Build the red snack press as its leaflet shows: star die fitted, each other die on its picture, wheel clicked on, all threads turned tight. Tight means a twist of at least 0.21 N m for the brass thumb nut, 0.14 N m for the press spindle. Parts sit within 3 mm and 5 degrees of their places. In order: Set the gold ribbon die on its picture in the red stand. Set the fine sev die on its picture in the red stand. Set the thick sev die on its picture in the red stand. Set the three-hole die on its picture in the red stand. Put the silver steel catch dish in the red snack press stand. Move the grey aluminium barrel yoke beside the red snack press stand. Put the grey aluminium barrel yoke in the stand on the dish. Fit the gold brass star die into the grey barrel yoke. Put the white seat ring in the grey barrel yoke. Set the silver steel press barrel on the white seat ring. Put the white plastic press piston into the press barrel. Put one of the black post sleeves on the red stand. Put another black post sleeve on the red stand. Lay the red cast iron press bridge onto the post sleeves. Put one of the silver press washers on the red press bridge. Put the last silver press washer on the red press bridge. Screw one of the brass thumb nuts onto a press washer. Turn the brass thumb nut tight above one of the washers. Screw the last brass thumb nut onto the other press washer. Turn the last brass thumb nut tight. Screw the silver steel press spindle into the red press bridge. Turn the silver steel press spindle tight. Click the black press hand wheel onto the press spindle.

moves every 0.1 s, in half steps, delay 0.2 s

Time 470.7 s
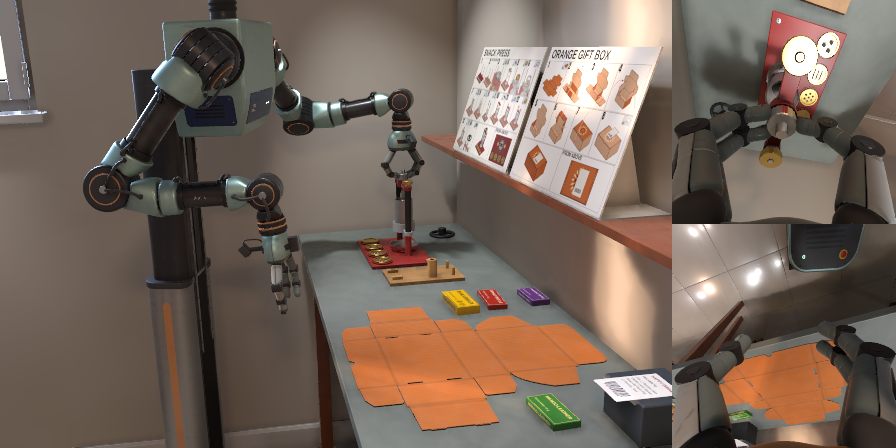C514 R469629596514599498513500599074t500454645i512545647m488545647e381567601 L547601772500600500406500467021t500519629i512480631m488480631e469552783

hold
Lm500517491
L497498500500502500500t500483489i500517491
L496498501500512500500
L496498501500524500500
L496498498501530502500
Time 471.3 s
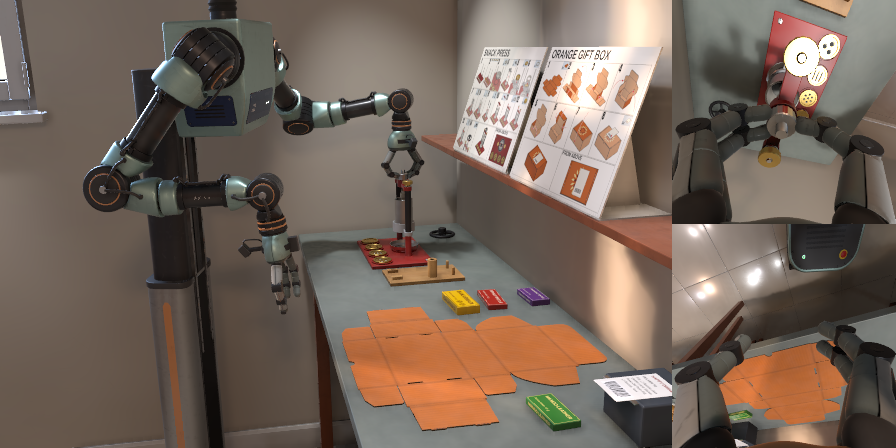C514 R468629596514599498513500599074t500454645i512545647m488545647e381567601 L547601772500600500405500468021t500519629i512480631m488480631e469551783

L496498498500532500500
L496498498499494498500
hold
hold
hold
